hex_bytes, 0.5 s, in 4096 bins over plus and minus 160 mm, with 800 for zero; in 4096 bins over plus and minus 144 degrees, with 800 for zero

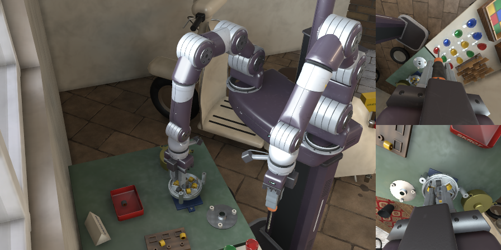R -28 1129 1076, 0 100 0, -78 0 63, 19. L 238 910 793, 0 100 0, -51 0 -86, 30. Base. Camera 1246, 0 63 77, 100 0 0

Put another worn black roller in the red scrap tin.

80680C81A8007FF818CBD800800800800800800C88800800800
